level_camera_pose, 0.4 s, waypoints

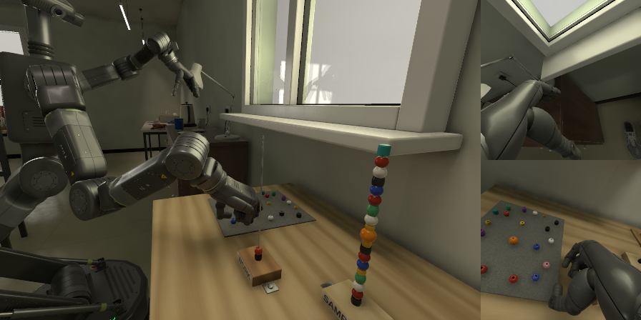R -1 274 481, -3 95 31, 99 0 10, 18, tips 17 24 106, 17 70 108, 6 43 74, -10 41 65, -21 39 59. L -248 -47 1020, 0 100 0, -74 0 -67, 96, tips 15 12 123, 21 -106 124, 4 -106 125, -13 -107 122, -28 -104 102. Camera 315, 0 25 97, 100 -2 0
R500569370497595531599500510018t500500500i500500500m500500500r500500500l500500500 L438488505500600500426500433096t500500500i500500500m500500500r500500500l500500500

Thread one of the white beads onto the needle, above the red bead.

R520571386497595531599500510018t500500501i500499499r500499501
